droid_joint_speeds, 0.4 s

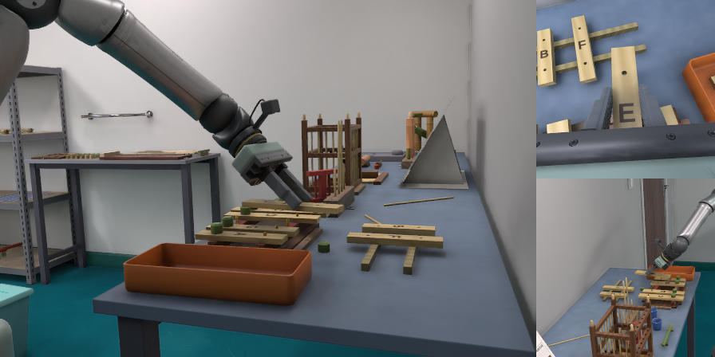R joints 63 25 28 104 -73 54 -73, 382 -485 919, -13 -72 -68, -98 18 0, 31. Torso joints 370. Camera -424 -730 1072, 93 35 -14, 35 -94 -3

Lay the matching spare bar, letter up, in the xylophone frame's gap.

[-0.24, -0.11, 0.10, 0.23, -0.11, -0.07, 0.13, 0.81, 0.000]
